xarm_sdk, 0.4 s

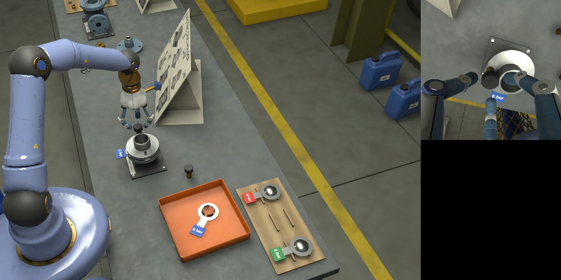R 396 362 164, 0 0 -100, -23 -97 0, 45, tips 0 -30 147, 26 15 147, -27 15 147. Base. Camera 284 -742 1222, 22 65 -73, 95 -32 0
arm.set_servo_cartesian([396.1, 361.8, 164.4, 179.8, 0.1, -13.1])
arm.set_gripper_position(266)
arm.move_thumb(0.0, -30.2, 147.0)
arm.move_index(25.8, 15.1, 146.9)
arm.move_middle(-26.5, 15.3, 146.7)
base.move(0.0, 0.0, 0.0)

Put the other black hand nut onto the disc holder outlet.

arm.set_servo_cartesian([419.9, 330.4, 175.3, 180.0, 0.4, 38.5])
arm.move_index(25.7, 14.5, 146.8)
arm.move_middle(-26.9, 15.4, 146.0)
base.move(-0.1, 0.0, 0.0)
